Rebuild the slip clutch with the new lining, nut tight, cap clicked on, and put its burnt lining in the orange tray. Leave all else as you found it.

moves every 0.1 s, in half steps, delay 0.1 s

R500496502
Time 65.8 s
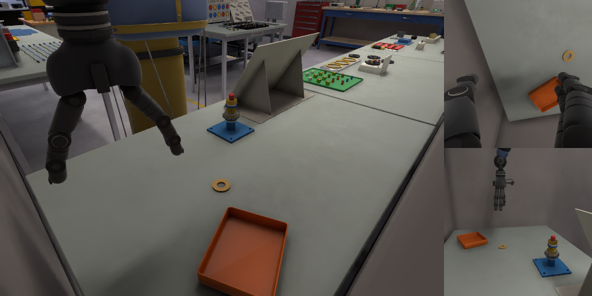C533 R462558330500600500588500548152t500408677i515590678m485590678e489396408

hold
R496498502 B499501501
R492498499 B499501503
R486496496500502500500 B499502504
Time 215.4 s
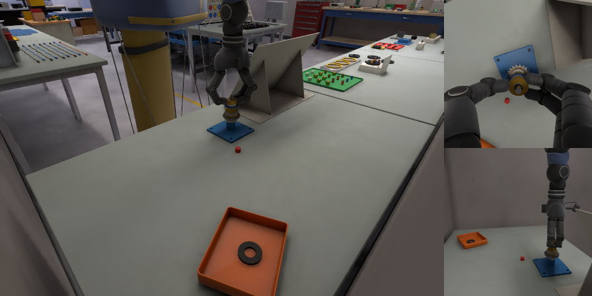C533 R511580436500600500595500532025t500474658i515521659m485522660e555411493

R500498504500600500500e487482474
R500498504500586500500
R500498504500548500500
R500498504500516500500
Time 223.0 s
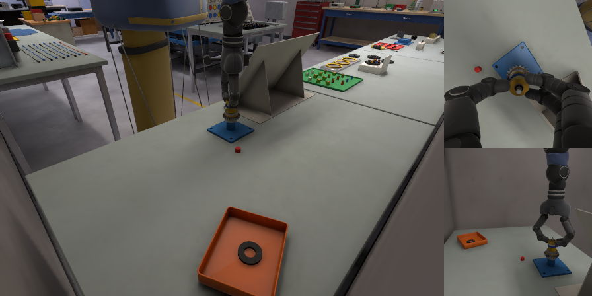C533 R510580436500600500498500600023t500476658i515520660m485523661e559419500

R504498504498570500500m500483492e493488487
R506498503498560500500
R506498503500546500500
R504498502500526500500
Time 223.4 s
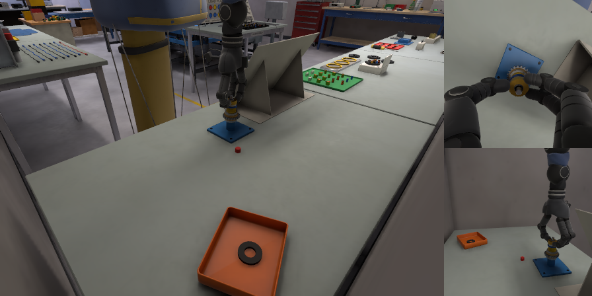C533 R510580436500600500544500590023t500475658i515519659m485523661e557416497

hold
R506498501
hold
R506498501500508500500i500490495
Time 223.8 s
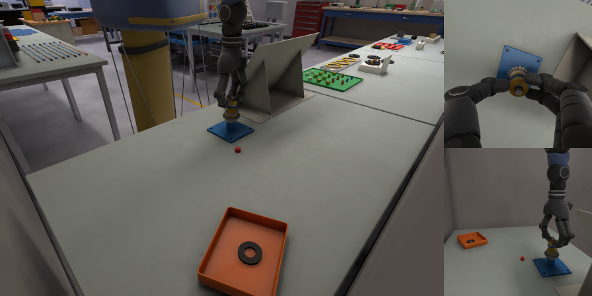C533 R510580436500600500550500587023t500475658i515518659m485523661e557415496

R506498501500528502500
R506498501498546502500
R506498499498554500500e495490489
R506496499500550500500
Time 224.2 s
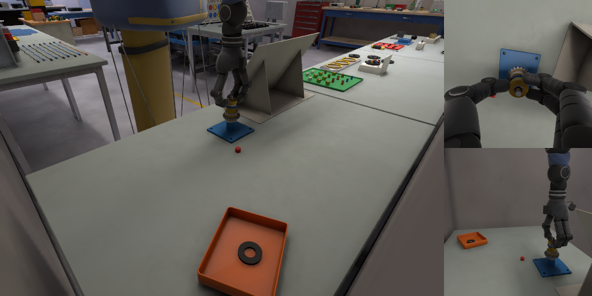C533 R510580437500600500568500574022t500475658i515516659m485524661e557415496

R506496497500530500500
Rt500517491i500494497m500481491
hold
hold
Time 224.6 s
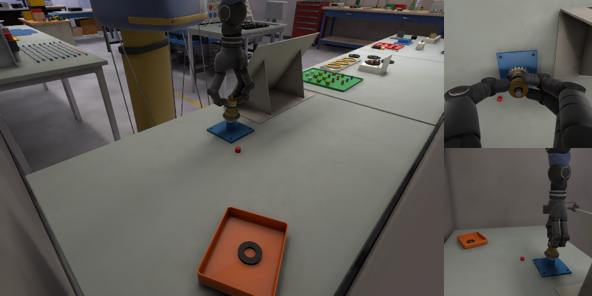C533 R510580437500600500579500561021t500475658i515515658m485524661e556413495

R507496495500524500500
R506496497500546500500
R504496496500556500500e492488483
R505496494500554500500
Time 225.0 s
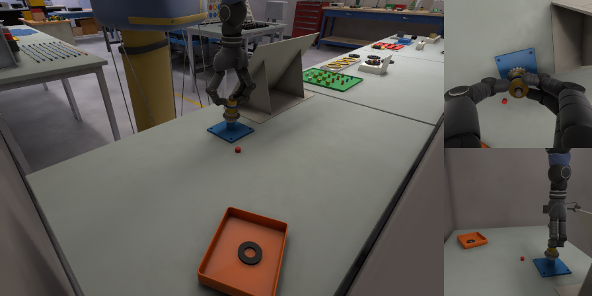C533 R510580437500600500590500544021t500475658i515514658m485524661e555413494

R505496492500536502500i500496497
Ri500495496m500482492
hold
R503496490500502500500
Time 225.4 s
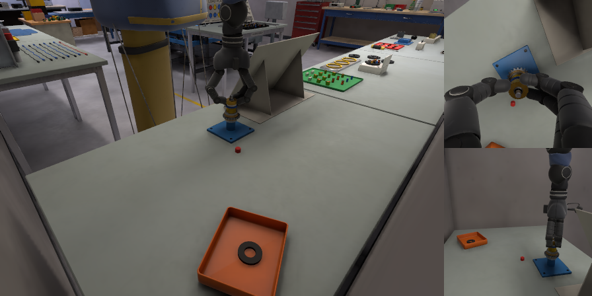C533 R510581438500600500597500525019t500476658i515512657m485525661e555411493

R503496490500504500500
R497496490500512500500
R493496489500520500500
R493496489500526500500t500518491i500493496m500479492
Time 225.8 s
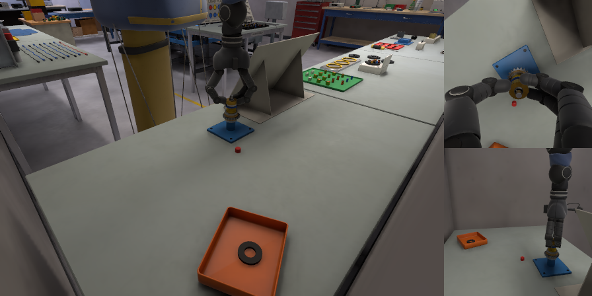C533 R510581438500600500598500520019t500477658i515512657m485526661e555411493

R495496489500526502500
R501494490500520502500
R505496489500512500500e495494489
R505496489e494494485
